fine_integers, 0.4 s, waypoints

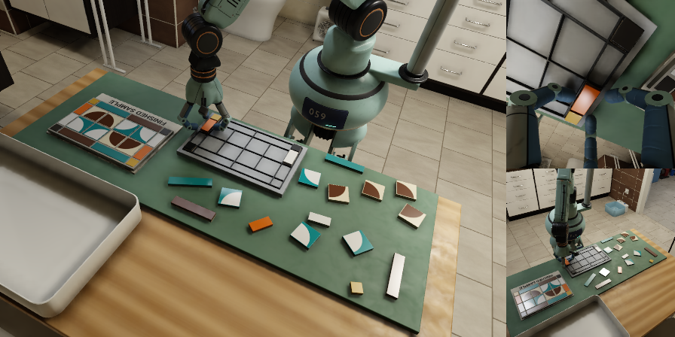R 375 -249 880, -1 3 -100, -2 -100 -3, 45, tips 0 -32 133, 26 16 132, -26 15 133. Base. Camera 1032 128 1516, -65 -23 -72, -42 90 9
37481,-24936,87954,-31105,302,133,4506,0,-3156,13252,2555,1565,13238,-2593,1522,13269,0,0,0

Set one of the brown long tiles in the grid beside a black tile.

37485,-24930,88709,-31065,297,-51,4505,0,-3112,13245,2587,1575,13232,-2630,1594,13260,-4,-3,-1
